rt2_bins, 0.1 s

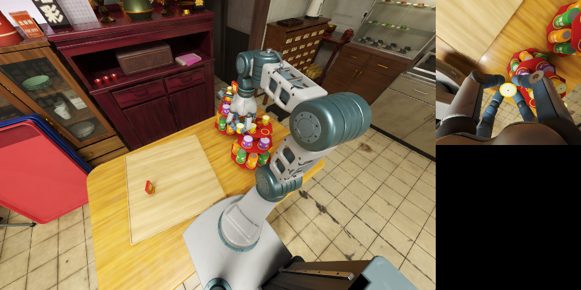R 366 -205 1087, 0 1 -100, -17 -98 -1, 28, tips 0 -23 157, 22 0 157, 0 24 157, -24 0 157. Base. Camera 5 124 1545, 54 -32 -78, -51 -86 0

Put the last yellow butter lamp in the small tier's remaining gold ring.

0 124 110 131 128 129 116 234 128 128 128 128 128 128 128 128 128 128 128 128 128 128 128
